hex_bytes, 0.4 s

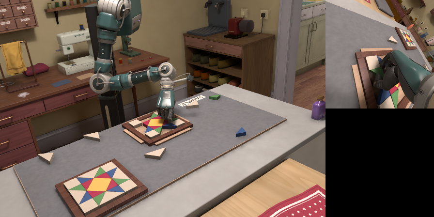R -19 632 1210, 0 100 0, -15 0 -99, 15, tips 17 25 107, 17 67 109, 7 44 70, -10 41 62, -22 40 56. Base. Camera 664, -4 42 90, 100 9 0

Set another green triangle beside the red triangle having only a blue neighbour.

803801808800800800D877FA7DD80C7FD82D810800800800800800800800800800800800800
